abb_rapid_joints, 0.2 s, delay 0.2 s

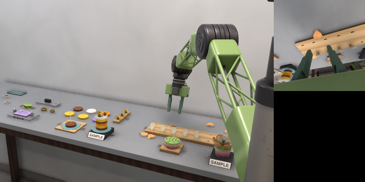R joints 3 53 67 10 73 28, 1004 -2 92, -22 17 -96, -57 -82 -2, 46. Torso joints 571. Base. Camera -390 433 695, 93 -16 -32, -17 -99 2
MoveAbsJ [2.5,52.6,67.4,9.6,73.5,27.9], vmax, fine, tool0;
g_MoveTo 46.0;
Set_torso [571.1];
Set_base [0.0,0.0,0.0];

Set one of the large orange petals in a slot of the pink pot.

MoveAbsJ [2.9,56.3,66.0,10.2,73.0,28.2], vmax, fine, tool0;
Set_base [0.1,0.2,0.0];
